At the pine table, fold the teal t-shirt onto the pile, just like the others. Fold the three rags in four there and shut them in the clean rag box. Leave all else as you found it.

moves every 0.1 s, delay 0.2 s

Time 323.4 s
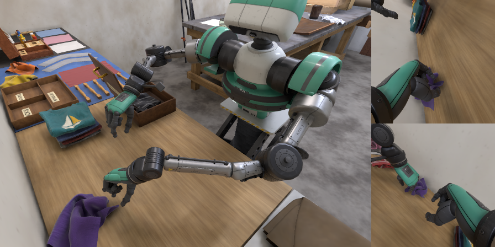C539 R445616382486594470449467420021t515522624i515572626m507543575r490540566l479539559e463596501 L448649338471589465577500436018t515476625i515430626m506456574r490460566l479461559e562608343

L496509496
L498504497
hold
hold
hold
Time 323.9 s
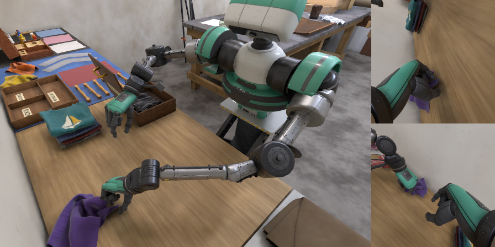C539 R444616382486594470449467420021t515522624i515572626m507543575r490540566l479539559e463596501 L445656336470589466575500434018t515476625i515430626m506456574r490460566l479461559e559609346

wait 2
L500500500
L500501500
L500501500
L500501499
L499501499
L499501500
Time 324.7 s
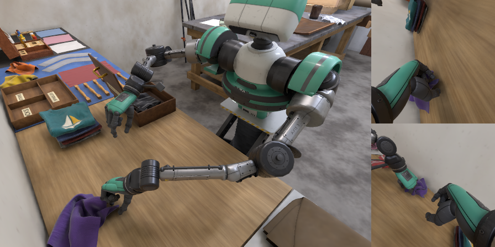C539 R445616382486594470449467420021t515522624i515572626m507543575r490540566l479539559e463596501 L445656336470589466575500434018t515476625i515430626m506456574r490460566l479461559e558609346

L500502500
Lt500499500
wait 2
Lt500498499i500503499
Lt501490498i501511498m500500499r500500499l500499499
Lt502482495i503519494m500500497r500500497l501500498
L500501499t502479494i503522493m500500497l501500497
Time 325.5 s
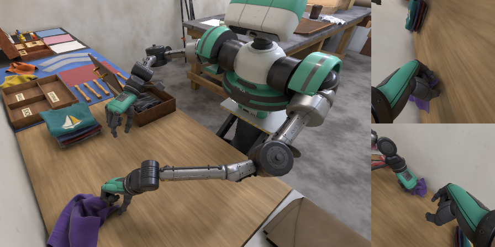C539 R445616382486594470449467420021t515522624i515572626m507543575r490540566l479539559e463596501 L445656335470589466575500434017t514476624i515431626m506456574r490460566l479461559e558609346

Lt502487496i502513496m500500497r500500497l501500497
L499500500t501499500i500500501m500500497r500500497
Lt500506502i499493503m500500497r500500497l500500498
L500501500m500500497r500500497l500500498
Lr500499498l500499499
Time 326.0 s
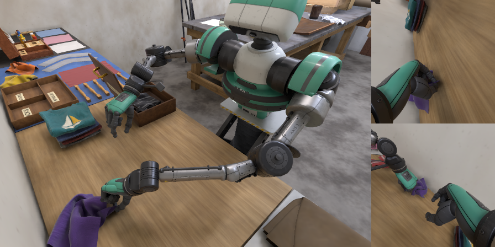C539 R445616382486594470449467420021t515522624i515572626m507543575r490540566l479539559e463596501 L445657335470589466575500434000t515462621i517447622m506456570r490460562l479461556e558609347

L500502499t500502501m500500501r500499500l500499501
hold
R500500500 Lt500502501i499495501m500500502r499500503l500500502
Lt500500501i499497501m500500506r500501506l500501505
Lt501494499i501504499m500500503r500500503l500501503
L500502500t502487496i502511496m500500499r500499498l500500499
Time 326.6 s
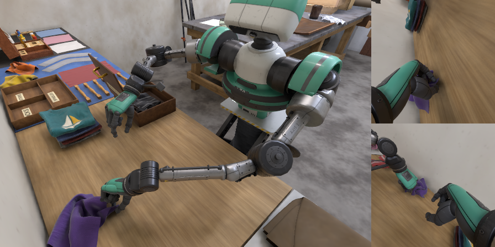C539 R445616382486594470449467420021t515522624i515572626m507543575r490540566l479539559e463596501 L445656335470589466575500434002t515466623i516442624m506456569r490459561l479460555e558609347

Lt502486496i502513496r500500497l501499497
Lt502485494i502514494m500500497r500500497
Lt502485494m500500497r500500497l501499498
Lt502484494i503514494m500500497l500500498
L500502500m500500497r500500497l500500498
Li502515494m500500497l500500498
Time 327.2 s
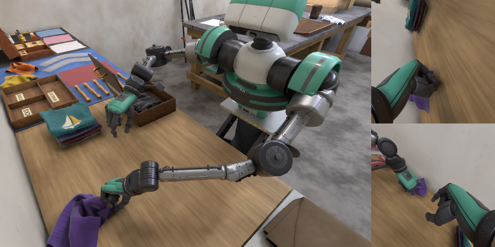C539 R445616382486594470449467420021t515522624i515572626m507543575r490540566l479539559e463596501 L445657335470589466575500434000t515460622i517447623m507456568r490459561l479460555e558609347

L501503500m500500497r500499498l500499498
Lt502484493i502516493m500499498l500499498
Lm500499498r499499499
Lr499499499l500499499
hold
Lr500499499
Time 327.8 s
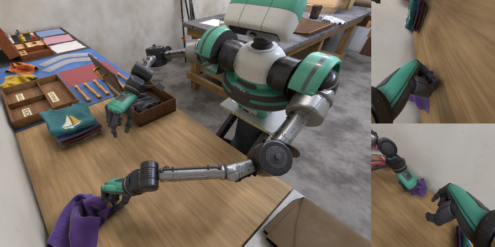C539 R445616382486594470449467420021t515522624i515572626m507543575r490540566l479539559e463596501 L445656335470589466575500434000t515460622i517447623m507455563r490458557l478459551e558609347

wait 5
L503495501
L505485501
L506472502t501486495i501513495
L507464503500499500500t501493498i500506498
L508460503501496500500t501495499i501504499
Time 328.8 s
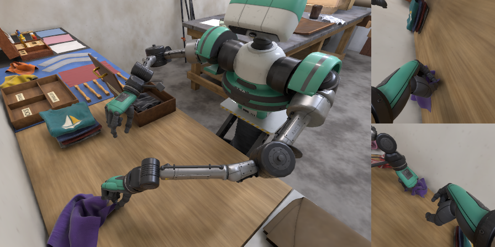C539 R445616382486594470449467420021t515522624i515572626m507543575r490540566l479539559e463596501 L446652335470589466575500434000t515460622i517447623m507455563r490457556l478458551e559608345

L507459503503493500500t501494498i501505498
L506460502503491501500t501493498
L506461502503490501500
L506461502503490501500
L506460501503490500500e501483493
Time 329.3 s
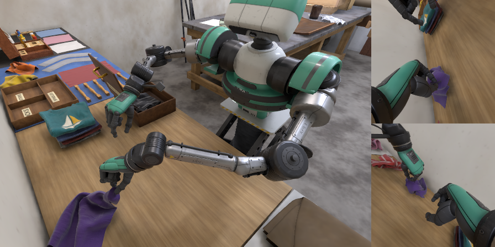C539 R445616382486594470449467420021t515522624i515572626m507543575r490540566l479539559e463596501 L449631337473590465582503443000t515460623i517447624m507455562r490457556l478458551e563603340

L506460501502490500500e500481494
L505460502503490501500
L505460501504490503500
L507460501504490505500
L507460501504489506500
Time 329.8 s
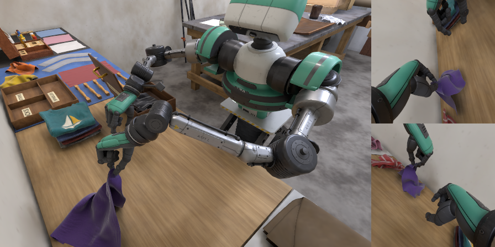C539 R445616382486594470449467420021t515522624i515572626m507543575r490540566l479539559e463596501 L452610338477591466591508459000t515460623i517446624m507455562r490457556l478458551e563595337

L507460501504489507500
L507460501505489507500
L507461501505489507500
L507460501504489508500
L507461501504489507500e500485498
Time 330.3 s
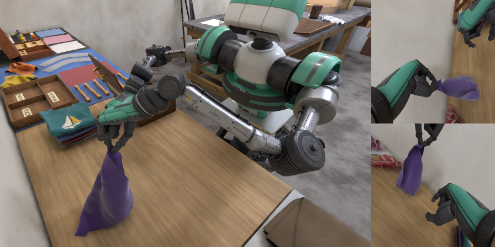C539 R445616382486594470449467420021t515522624i515572626m507543575r490540566l479539559e463596501 L456589338473591468595522479000t515460623i517446624m507455562r490457556l478458551e564590334

L507460501505489507500e500483498
L507462501505489507500
L505469500503491506500
L503477501502494504500
L502488501501497502500
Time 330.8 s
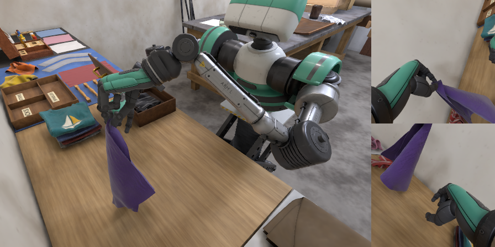C539 R445616382486594470449467420021t515522624i515572626m507543575r490540566l479539559e463596501 L459568339467589469593535501000t515460623i517446624m507455562r490457556l478458551e564582334

hold
hold
hold
hold
L500499500
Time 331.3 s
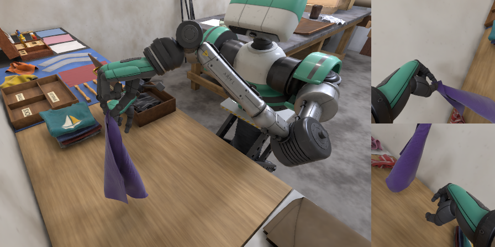C539 R445616382486594470449467420021t515522624i515572626m507543575r490540566l479539559e463596501 L460564339465589469592538505000t515460623i517446624m507455562r490457556l478458551e564580334

hold
hold
hold
hold
hold
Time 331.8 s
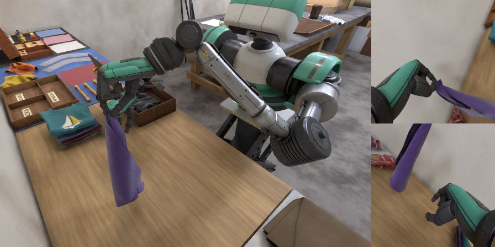C539 R445616382486594470449467420021t515522624i515572626m507543575r490540566l479539559e463596501 L460564339465589469592538505000t515460623i517446624m507455562r490457556l478458551e564580334

hold
hold
hold
hold
hold
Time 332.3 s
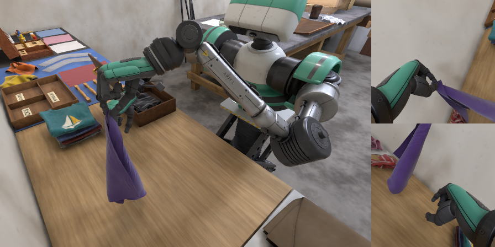C539 R445616382486594470449467420021t515522624i515572626m507543575r490540566l479539559e463596501 L460564339465589469592538505000t515460623i517446624m507455562r490457556l478458551e564580334

hold
hold
hold
hold
hold
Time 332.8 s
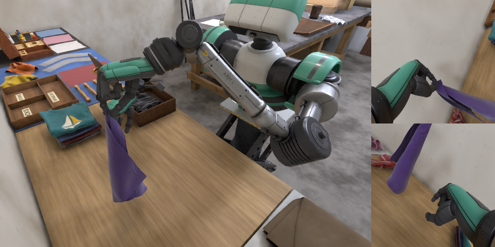C539 R445616382486594470449467420021t515522624i515572626m507543575r490540566l479539559e463596501 L460564339465589469592538505000t515460623i517446624m507455562r490457556l478458551e564580334

hold
hold
hold
hold
hold
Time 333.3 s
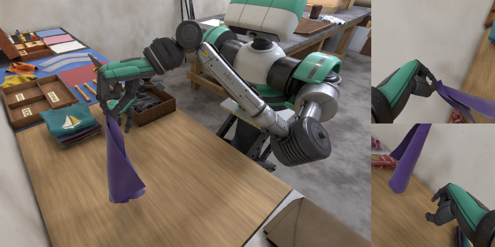C539 R445616382486594470449467420021t515522624i515572626m507543575r490540566l479539559e463596501 L460564339465589469592538505000t515460623i517446624m507455562r490457556l478458551e564580334

hold
hold
hold
hold
hold
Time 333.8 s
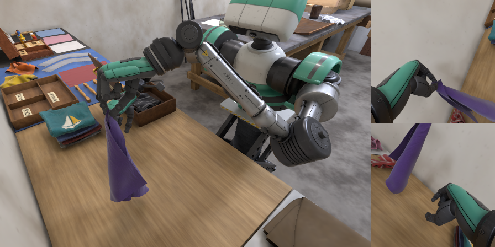C539 R445616382486594470449467420021t515522624i515572626m507543575r490540566l479539559e463596501 L460564339465589469592538505000t515460623i517446624m507455562r490457556l478458551e564580334

hold
hold
hold
hold
hold
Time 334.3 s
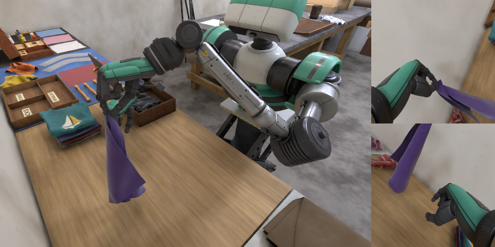C539 R445616382486594470449467420021t515522624i515572626m507543575r490540566l479539559e463596501 L460564339465589469592538505000t515460623i517446624m507455562r490457556l478458551e564580334

hold
hold
hold
hold
hold
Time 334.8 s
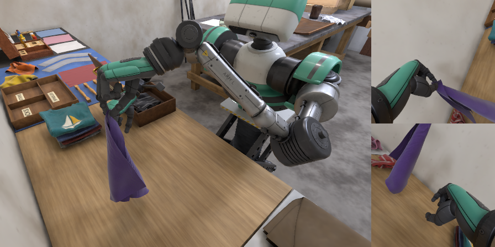C539 R445616382486594470449467420021t515522624i515572626m507543575r490540566l479539559e463596501 L460564339465589469592538505000t515460623i517446624m507455562r490457556l478458551e564580334

hold
hold
hold
hold
hold
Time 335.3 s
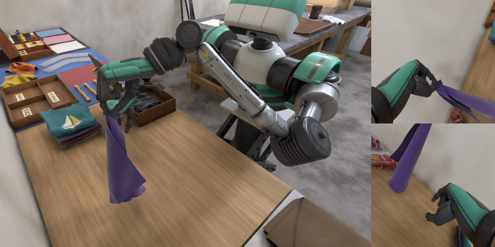C539 R445616382486594470449467420021t515522624i515572626m507543575r490540566l479539559e463596501 L460564339465589469592538505000t515460623i517446624m507455562r490457556l478458551e564580334

hold
hold
hold
hold
hold
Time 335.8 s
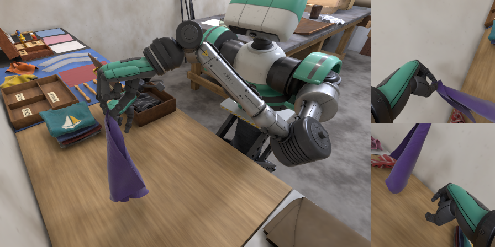C539 R445616382486594470449467420021t515522624i515572626m507543575r490540566l479539559e463596501 L460564339465589469592538505000t515460623i517446624m507455562r490457556l478458551e564580334

hold
hold
hold
hold
R502497500499500498500t500501500i500499500 L502498499502498501500t501494498i501506498m500500501
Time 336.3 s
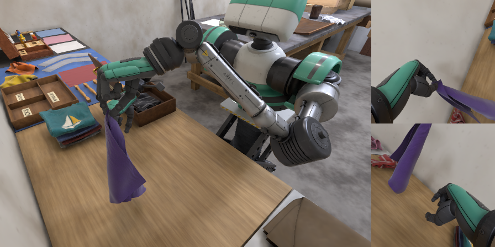C539 R445616382486594470449467420021t515522624i515572626m507543575r490540566l479539559e463596501 L460564339465589469592538505000t515460623i517446624m507455562r490457556l478458551e564580334

R505494500498501496500i500498500 L504496499504497502500t500504501i499496502m500501511r500502509l501503508
R507490501498502494500i500499500 L506494498505495503500i499495502
R510488500497503493500t500501500i500498500 L508492497506494504500t500501501i499497501m499500508r500501508
R511486500497504492500i499500500 L508492496507493504500t500501501r500500502
R511486499497503492500i500499500 L508492496508493504500i500501500m500500501r500500501l500500501
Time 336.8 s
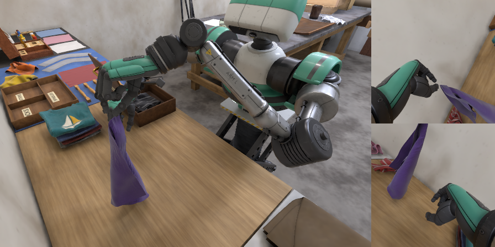C539 R446614382491594468447468422019t515523624i515570626m507543574r490540566l479539559e463595502 L461563338464589472591540511000t515463624i516443626m507457571r490459563l479461557e564580334

R510487498497503492500 L508492496508493505500t500499500i500501500m500500501
R510488497497503492500t500501500 L508492496508493505500
R511489497497503492500 L507492497508493504500i500501500
R511489497497503492500i500499500 L507493497507494504500t500497500i500503500
R511489497497503492500e498496497 L507493497507494504500t500495500i501506500
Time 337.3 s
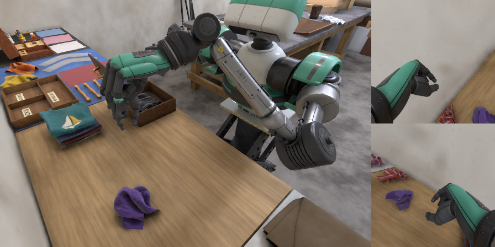C539 R453606381504593463437474427018t515524624i516570626m507543574r490540566l479539559e462595500 L465558336459589480584546530000t515463625i516443626m506456574r490459566l478461559e566582332

R511489496496503492500i500498500 L508494497507493504500t500497500i501504500
R511489495496504492500t500501500i499500500 L508494497508493504500t500492497i501508497m500500499l500500499
R511490494497504492500i500499500 L508494497508493505500t501484494i502516494m500500497r500500497l501500498
R510490494497504493500 L507493496507493505500t502483494i503516493l501499497
R510491494496504493500 L507494496507493504500t501493498i501507498m500500497r500500497
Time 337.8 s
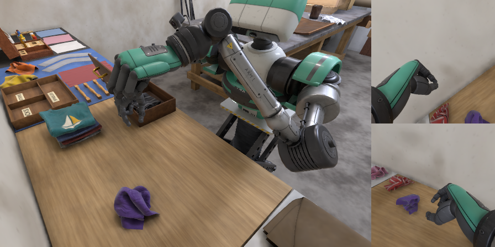C539 R460600379515589457429480433017t515524624i515568626m507543574r490540566l479539559e461594498 L469555335454588487575547546000t515459624i516448626m506456574r490459566l478461559e568583332

R511492493495505493500i499500500 L507495498507493504500t501497499i501504499m500500497r500500497l501500498
R512492493495506494500 L507495498506493505500m500500497r500500497l500500498
R512492492495507495500 L507495497506493506500m500500497r500499498
R512491492495507495500 L507495497506493505500l500499499
R513492491495507494500 L507495497506492505500
